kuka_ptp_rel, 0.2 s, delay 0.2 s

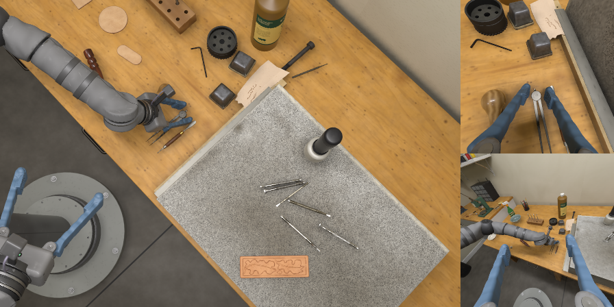R joints 64 52 -31 144 -128 90 12, 424 -86 486, 53 67 -52, 74 -66 -10, 124. L joints 69 21 -102 76 -159 63 60, 682 86 20, 56 -2 -83, -4 -100 0, 33. Camera 665 -264 1244, 8 15 -99, 91 -41 1

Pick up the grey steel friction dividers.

R: PTP_REL {A1 -4.29, A2 0.77, A3 1.64, A4 -4.01, A5 4.27, A6 -2.00, A7 -1.91}
L: GRIP(0.0)
